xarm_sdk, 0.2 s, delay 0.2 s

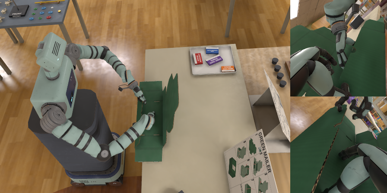R 521 -51 13, 2 3 -100, 22 97 3, 81, tips 13 -11 102, 18 89 104, 4 89 105. L 473 57 69, 28 -34 -90, -56 70 -44, 29, tips 12 -10 91, 13 -67 91, 5 -36 62. Base. Camera 660 -950 1519, -10 59 -80, 99 2 -11
right.set_servo_cartesian([521.1, -50.9, 12.6, 178.2, 0.7, 167.2])
right.set_gripper_position(850)
right.move_thumb(13.3, -10.7, 102.1)
right.move_index(18.2, 89.0, 104.2)
right.move_middle(4.0, 89.2, 105.0)
left.set_servo_cartesian([473.4, 57.0, 68.7, -153.9, 0.4, -140.9])
left.set_gripper_position(307)
left.move_thumb(12.4, -10.0, 90.6)
left.move_index(13.0, -67.0, 91.5)
left.move_middle(4.9, -36.4, 62.1)
base.move(0.0, 0.0, 0.0)

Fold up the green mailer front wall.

right.set_servo_cartesian([518.8, -52.8, -0.9, 180.0, 0.1, 167.9])
right.set_gripper_position(761)
right.move_thumb(11.2, -5.3, 103.0)
right.move_middle(6.5, 75.3, 108.2)
left.set_servo_cartesian([415.5, 77.7, 98.1, -162.0, 0.1, -151.3])
left.set_gripper_position(306)
left.move_thumb(12.4, -9.0, 89.6)
left.move_index(13.1, -67.4, 91.4)
left.move_middle(5.2, -36.6, 62.9)
base.move(-0.1, 0.0, 0.0)
